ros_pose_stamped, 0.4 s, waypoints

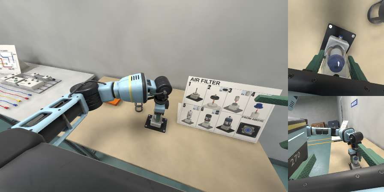R 342 -231 1226, 6 100 -7, 99 -5 9, 110. L 492 34 949, 0 0 -100, 99 12 0, 59. Base. Head 15 42. Camera 141 22 1409, 71 20 -67, 26 -96 0
right_pose: {position: {x: 0.3417, y: -0.2308, z: 1.2261}, orientation: {x: -0.507, y: -0.526, z: -0.519, w: 0.444}}
right_gripper: {position: 0.1100}
left_pose: {position: {x: 0.4922, y: 0.0340, z: 0.9489}, orientation: {x: 0.663, y: 0.748, z: 0.002, w: 0.001}}
left_gripper: {position: 0.0593}
base: {forward: 0.0000, left: 0.0000, turn_left: 0.000}
head: {pan: 0.267, tilt: 0.736}

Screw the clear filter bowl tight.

left_pose: {position: {x: 0.4922, y: 0.0340, z: 0.9494}, orientation: {x: 0.663, y: 0.749, z: 0.002, w: 0.001}}
left_gripper: {position: 0.0193}
head: {pan: 0.265, tilt: 0.736}
